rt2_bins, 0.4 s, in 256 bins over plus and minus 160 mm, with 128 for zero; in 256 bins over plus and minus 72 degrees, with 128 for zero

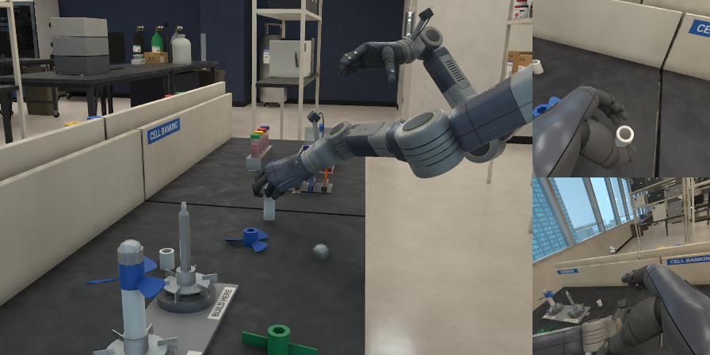R 535 -89 365, -2 85 -52, 94 19 27, 96, tips 15 -12 123, 21 106 124, 4 106 125, -13 107 122, -28 104 102. L 731 35 79, 51 -45 -73, -67 -74 0, 38, tips 15 -20 124, 24 -72 126, 6 -73 125, -10 -40 66, -22 -39 60. Base. Camera 226 1157 438, 40 -88 -26, -91 -42 1

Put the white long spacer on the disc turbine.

0 128 128 128 128 128 128 0 128 128 128 128 128 128 128 128 128 128 128 128 128 128 128 128 128 109 128 128 128 233 128 130 128 128 130 128 128 133 128 128 128 128 128 128 128 128 128 128
